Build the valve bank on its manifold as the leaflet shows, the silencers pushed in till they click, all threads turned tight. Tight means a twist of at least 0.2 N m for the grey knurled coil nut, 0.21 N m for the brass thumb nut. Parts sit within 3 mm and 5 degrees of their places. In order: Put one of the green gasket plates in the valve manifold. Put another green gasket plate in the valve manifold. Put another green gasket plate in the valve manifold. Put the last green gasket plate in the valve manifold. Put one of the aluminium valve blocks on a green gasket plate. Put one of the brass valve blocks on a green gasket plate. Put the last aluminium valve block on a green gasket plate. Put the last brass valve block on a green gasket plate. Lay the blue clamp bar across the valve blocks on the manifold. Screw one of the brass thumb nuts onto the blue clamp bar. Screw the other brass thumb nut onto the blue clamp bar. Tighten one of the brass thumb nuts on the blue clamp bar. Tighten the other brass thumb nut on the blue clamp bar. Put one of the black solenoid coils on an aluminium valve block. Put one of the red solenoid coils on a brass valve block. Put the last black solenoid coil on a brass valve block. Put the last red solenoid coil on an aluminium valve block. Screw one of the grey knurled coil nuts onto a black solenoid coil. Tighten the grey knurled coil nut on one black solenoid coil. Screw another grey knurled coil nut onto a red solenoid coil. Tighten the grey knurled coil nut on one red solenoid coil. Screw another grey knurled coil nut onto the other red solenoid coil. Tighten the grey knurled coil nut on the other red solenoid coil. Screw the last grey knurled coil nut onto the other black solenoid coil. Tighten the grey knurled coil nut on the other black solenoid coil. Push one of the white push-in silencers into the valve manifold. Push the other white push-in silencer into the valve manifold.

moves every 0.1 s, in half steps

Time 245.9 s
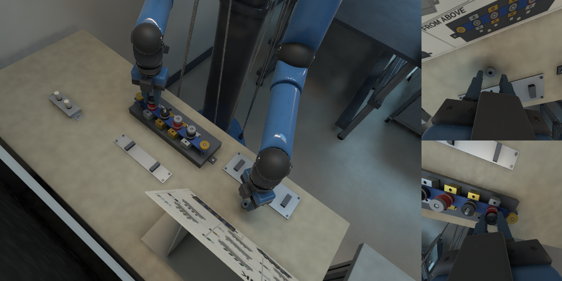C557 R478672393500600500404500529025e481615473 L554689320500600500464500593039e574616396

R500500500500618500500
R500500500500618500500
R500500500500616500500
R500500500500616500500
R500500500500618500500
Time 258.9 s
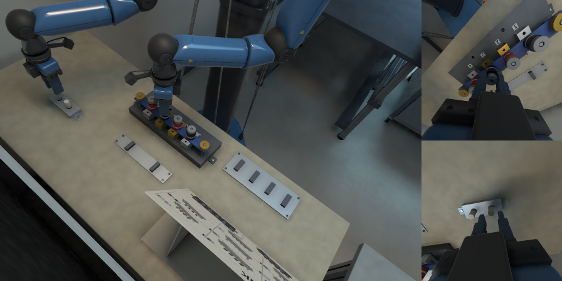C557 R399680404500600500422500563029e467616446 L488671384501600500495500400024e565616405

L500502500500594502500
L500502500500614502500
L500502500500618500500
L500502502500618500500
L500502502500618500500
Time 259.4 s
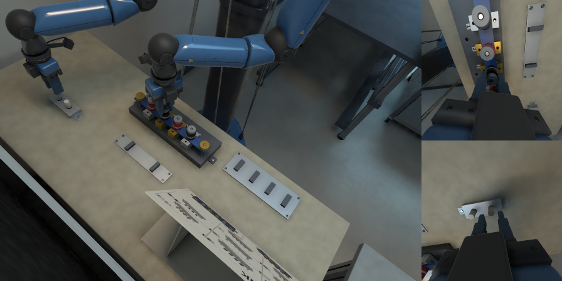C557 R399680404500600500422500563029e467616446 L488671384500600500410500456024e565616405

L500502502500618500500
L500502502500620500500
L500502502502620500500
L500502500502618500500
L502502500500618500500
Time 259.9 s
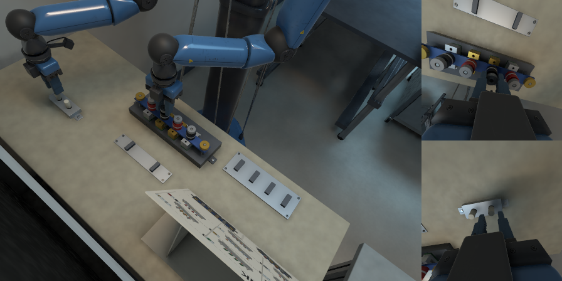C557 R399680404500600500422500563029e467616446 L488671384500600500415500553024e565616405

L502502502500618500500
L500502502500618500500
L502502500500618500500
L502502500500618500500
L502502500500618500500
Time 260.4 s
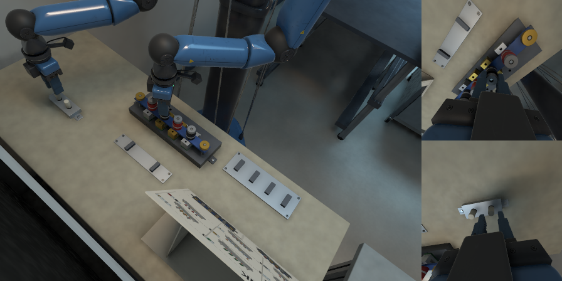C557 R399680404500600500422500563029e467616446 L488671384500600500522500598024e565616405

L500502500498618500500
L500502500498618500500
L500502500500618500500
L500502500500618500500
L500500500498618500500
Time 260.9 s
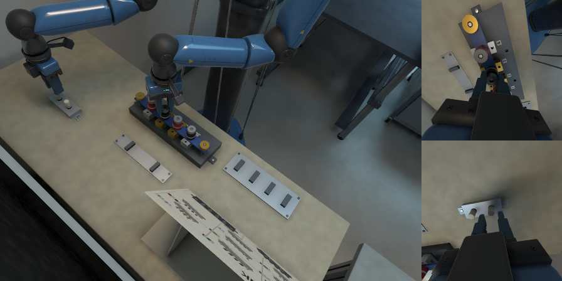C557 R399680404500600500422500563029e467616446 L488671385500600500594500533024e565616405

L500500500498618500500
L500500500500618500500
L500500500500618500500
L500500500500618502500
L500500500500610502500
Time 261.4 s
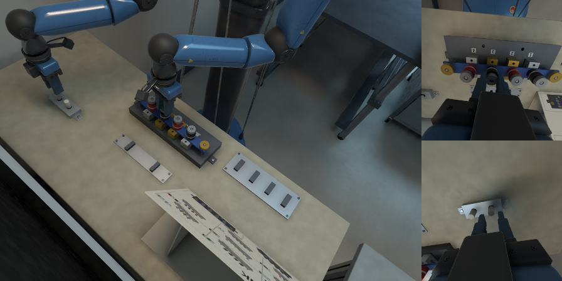C557 R399680404500600500422500563029e467616446 L488671385500600500563500422024e565616405

L500500500500566500500
L500500500500522500500
hold
hold
L500500500500500500510
L500500500500492500507
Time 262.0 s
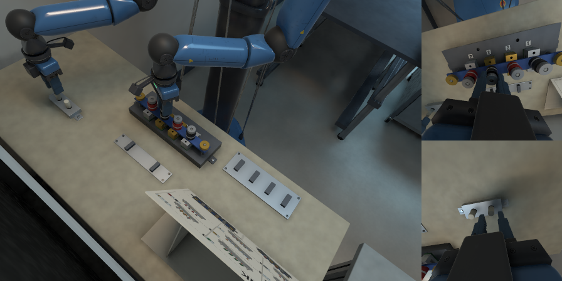C557 R399680404500600500422500563029e467616446 L488671384500600500546500411024e565616405

L500500500500450500500
L500500500500406500500
L500500500500386500500
L500500500500382500500
L500500500500382500500
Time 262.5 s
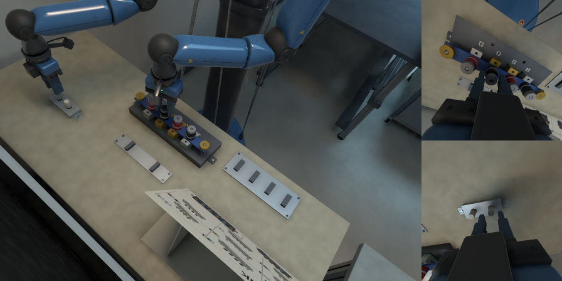C557 R399680404500600500422500563029e467616446 L488672384501600500593499463031e565616405

L500498500500382500500
L500498500500382500500
L500500500500382500500
L500500500500384500500
L500500502500384500500
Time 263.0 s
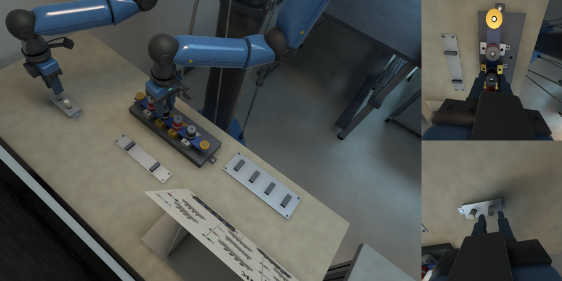C557 R399680404500600500422500563029e467616446 L488671384500600500566500576031e565616405

L500500502500382500500
L500500500500382500500
L500498500500382500500
L500498500500382500500
L500500500500384500500
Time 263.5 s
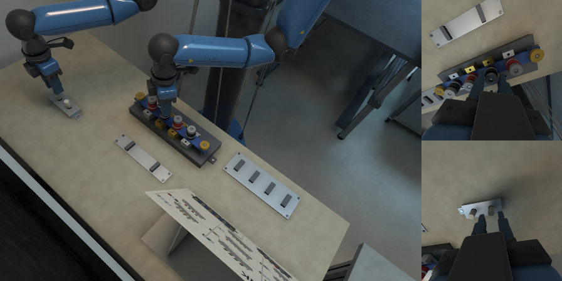C557 R399680404500600500422500563029e467616446 L488671385500600500470500596031e565616405

L500500500500384500500
L500498500500382500500
L502498500500382500500
L502500500500382500500
L500500500500382500500
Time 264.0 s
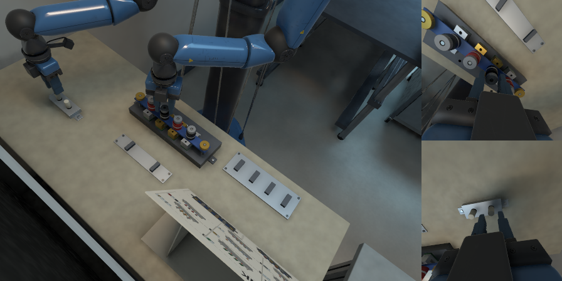C557 R399680404500600500422500563029e467616446 L488671385500600500401500515031e565616405

L500500500500384500500
L500500500500384500500
L500500500500382500500
L500498500500382502483
L500498500500382502500
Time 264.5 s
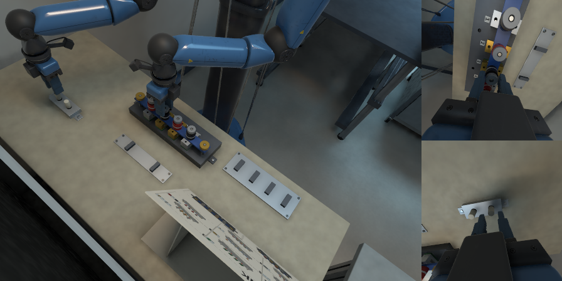C557 R399680404500600500422500563029e467616446 L488671384500600500453500412031e565616405

L500500500500398500500
L500500500500482500500
L500500500500572500500
L500500500500610500500
L500500500500618500500
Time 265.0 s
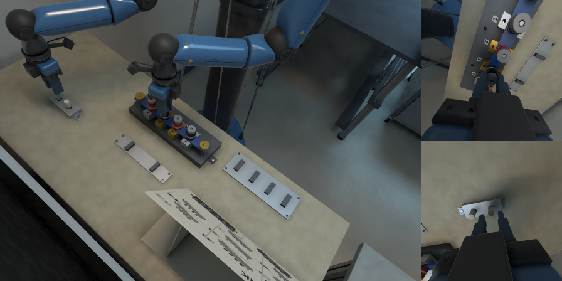C557 R399680404500600500422500563029e467616446 L488671384500600500457500410024e565616405

L500500500500618500500
L500500500500618500500
L500500500500618500500
L500500500500616500500
L500500500500618500500
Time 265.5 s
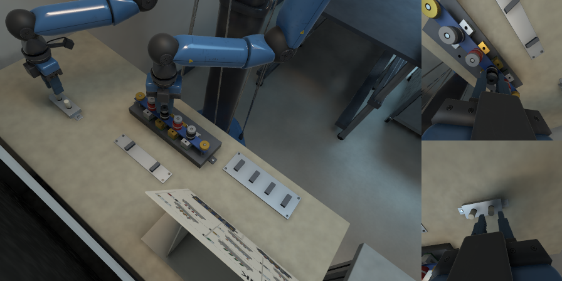C557 R399680404500600500422500563029e467616446 L488671384500600500401500511024e565616405

L500500502500618500500
L500500502500618500500
L500500500500618500500
L500500500500618500500
L500500500500616500500
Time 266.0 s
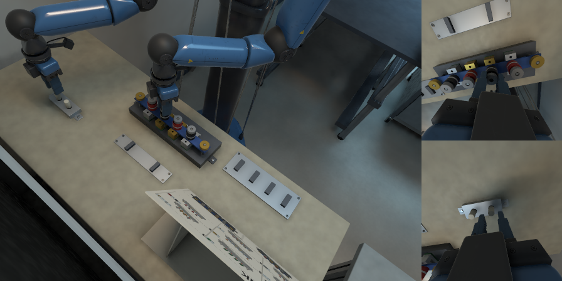C557 R399680404500600500422500563029e467616446 L488671384500600500467500594024e565616405

L500500500500618500500
L500500500500618502500
L500500500500618502500
L500500502500618500500
L500500502500618500500
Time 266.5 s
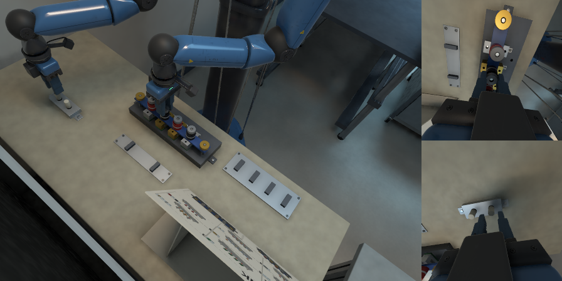C557 R399680404500600500422500563029e467616446 L488671384500600500571500571024e565616405

L500500500500618500500
L500500500500616500500
R500498500 L500500500500616502500
L500500500500618502500
L500500502500618500500
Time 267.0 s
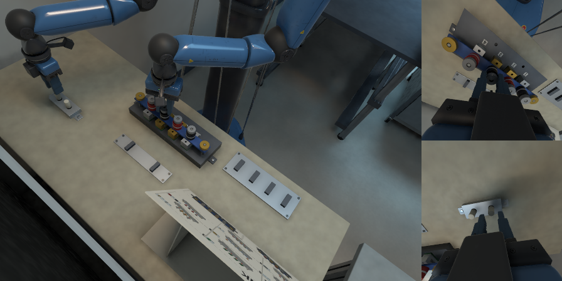C557 R399680404500600500422500563029e467616446 L488671384500600500594500467024e565616405

L500500502500618500500
L500500502502610500500
L500500500502568500500
hold
L500500502500504500500
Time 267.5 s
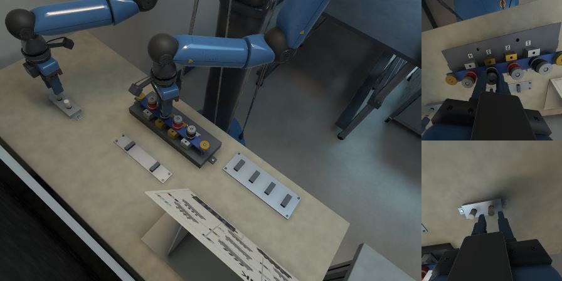C557 R399680404500600500422500563029e467616446 L488671384500600500547500412024e565616405

R500500500
L500500502502500500510
L500500500502498500507
L500500500502490500500
L500500502500450500500
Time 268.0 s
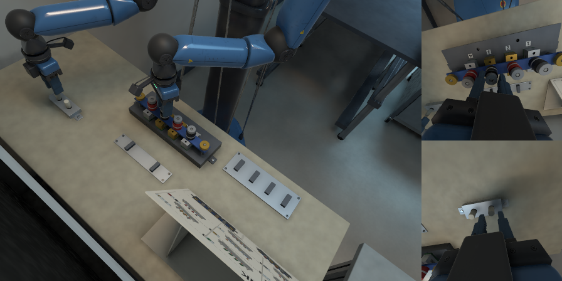C557 R399680404500600500422500563029e467616446 L488672384501600500549500413031e565616405

L500500500500406500500
L500500500500386502500
L500500500500382502500
L500498500500382500500
L500498500500384500500
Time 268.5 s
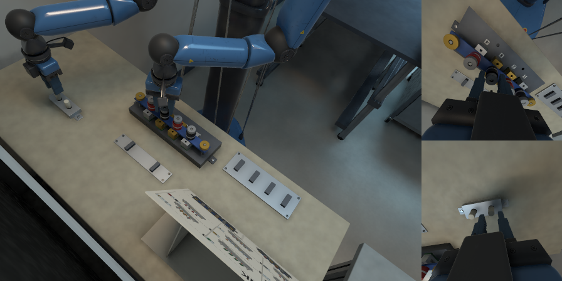C557 R399680404500600500422500563029e467616446 L488672385500600500599500485031e565616405

L500500500500384500500
L502500500502382500500
L500500500502382500500
L500500500500382500500
L500500500500384498500
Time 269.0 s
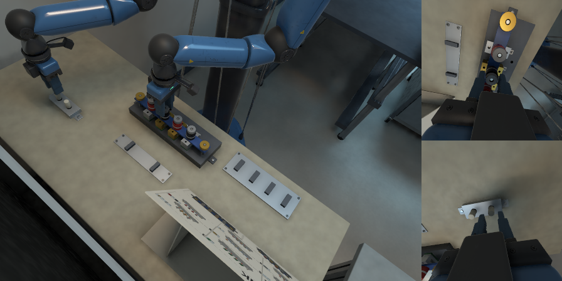C557 R399680404500600500422500563029e467616446 L488672384500600500556500583031e565616405

L500500502500384500500
L500500500500382500500
L502498500500382500500
L500498500500382500500
L500500500500384500500
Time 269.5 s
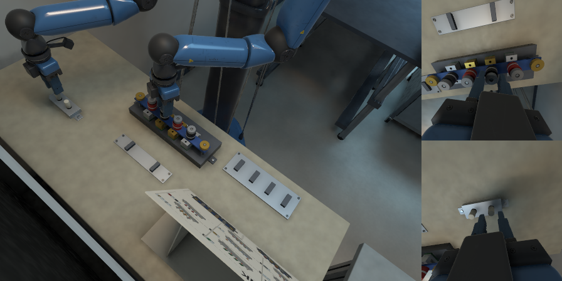C557 R399680404500600500422500563029e467616446 L488671384500600500450500587031e565616405

L500500500500384500500
L500500500500382500500
L500500500500382500500
L500500500500382500500
L500498500500382502500
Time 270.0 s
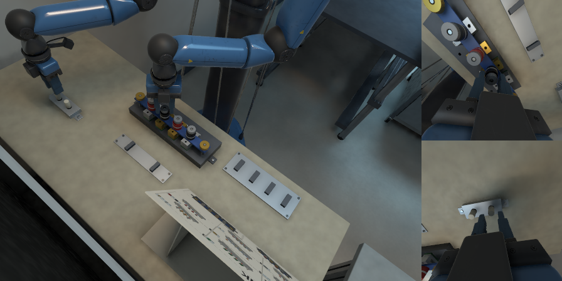C557 R399680404500600500422500563029e467616446 L488672384501600500402501481031e565616405

L500498500500382502500
L500500500500384500500
L500500500500384500483
L500500502500382500500
L500500502500398500500
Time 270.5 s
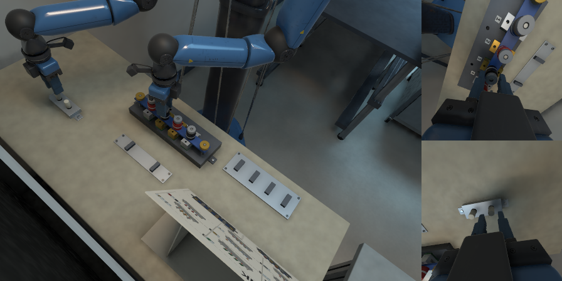C557 R399680404500600500422500563029e467616446 L488672384500600500474500403031e565616405

L500500500500482500500
L502500500500572500500
L502500500500610500500
L500500500500616500500
L500500500500618500500
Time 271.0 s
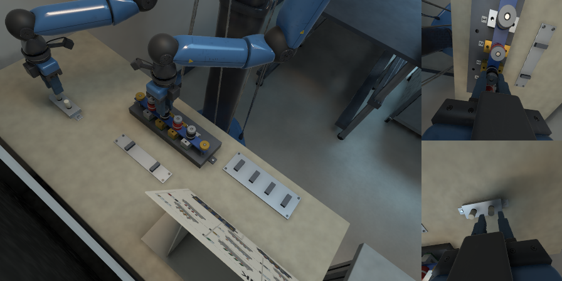C557 R399680404500600500422500563029e467616446 L488672385500600500430500429025e565616405

L500500500500618500500
L500500500500618500500
L500500500500618500500
L500500500500618500500
L500500500500618502500
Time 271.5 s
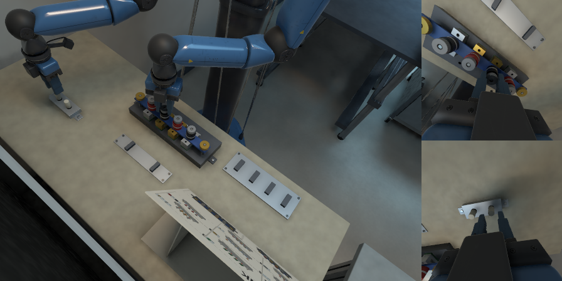C557 R399680404500600500422500563029e467616446 L488672385501600500402501522025e565616405

L500500500500618502500
L500500500500618500500
L498500500500616500500
L498500500500618500500
L500500500500618500500
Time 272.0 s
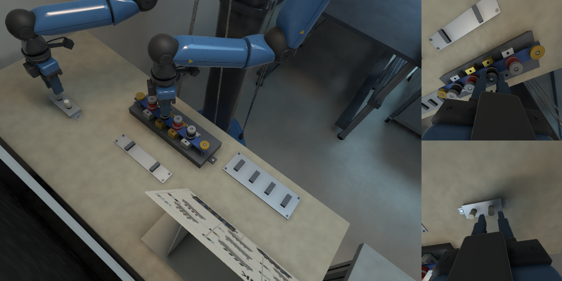C557 R399680404500600500422500563029e467616446 L488672384501600500488500599025e565616405

L500500500500618502500
L500500500502618500500
L500500502500618500500
L500500502500618500500
L500500502500618500500
